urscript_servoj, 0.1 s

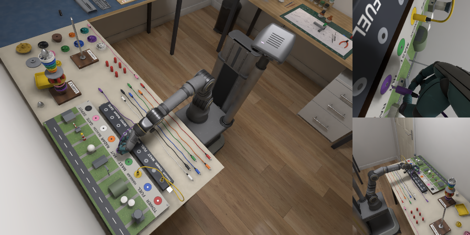R joints -13 13 -10 86 -13 18 -48, 642 6 68, 58 -57 -58, 71 70 3, 2, tips 15 28 91, 16 48 92, 5 38 54. Torso joints 231. Base. Camera 805 411 987, -43 -33 -84, -75 65 13
servoj([-0.2267, 0.2260, -0.1715, 1.5069, -0.2341, 0.3130, -0.8432])
rq_move(248)
set_thumb([0.015, 0.028, 0.091])
set_index([0.016, 0.048, 0.092])
set_middle([0.005, 0.038, 0.054])
set_torso([0.231])
set_base([0.000, 0.000, 0.0000])

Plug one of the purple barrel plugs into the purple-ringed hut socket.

servoj([-0.1724, 0.2380, -0.1234, 1.4897, -0.1470, 0.3449, -0.9033])
rq_move(255)
set_thumb([0.016, 0.032, 0.089])
set_index([0.016, 0.045, 0.090])
set_middle([0.006, 0.037, 0.054])
set_base([0.000, 0.000, 0.0002])
